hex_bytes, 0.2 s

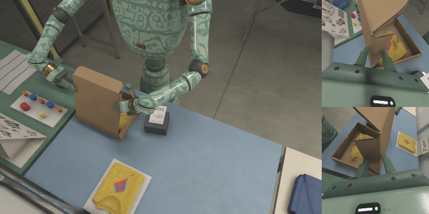R -464 841 701, 74 60 -31, 0 -46 -89, 41. L -221 839 576, -69 61 39, 70 46 54, 40. Base. Camera 1060, -2 83 56, 100 3 0

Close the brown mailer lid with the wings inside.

81676985183C7DE6E2A1F81E8A48467EA7EA935A3E800800800
